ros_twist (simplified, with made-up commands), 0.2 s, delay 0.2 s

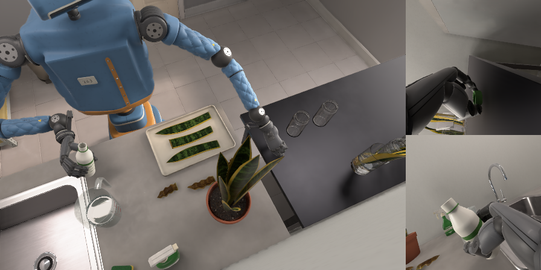R 456 -101 270, 62 71 -33, 78 -53 33, 37, tips 16 17 123, 26 69 125, 6 73 125, -15 76 121. L 511 705 26, 26 66 -70, -96 22 -16, 15, tips 16 -23 123, 25 -65 125, 6 -44 65, -13 -42 57. Camera 893 224 1134, -45 11 -89, 27 96 -1

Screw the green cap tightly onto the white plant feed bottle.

right_twist: {linear: {x: 0.000, y: 0.000, z: 0.000}, angular: {x: 0.00, y: 0.00, z: 0.00}}
right_gripper: {position: 0.022}
right_thumb: {thumb_x: 0.000, thumb_y: 0.000, thumb_z: 0.000}
right_index: {index_x: 0.000, index_y: 0.000, index_z: 0.000}
right_middle: {middle_x: 0.000, middle_y: 0.000, middle_z: 0.000}
right_ring: {ring_x: 0.000, ring_y: 0.000, ring_z: 0.000}
left_twist: {linear: {x: -0.109, y: -0.072, z: 0.011}, angular: {x: -0.58, y: 0.09, z: 0.43}}
left_gripper: {position: 0.001}
left_thumb: {thumb_x: -0.005, thumb_y: -0.012, thumb_z: -0.002}
left_index: {index_x: -0.005, index_y: 0.006, index_z: 0.001}
left_middle: {middle_x: 0.000, middle_y: 0.001, middle_z: 0.006}
left_ring: {ring_x: 0.000, ring_y: 0.002, ring_z: 0.008}
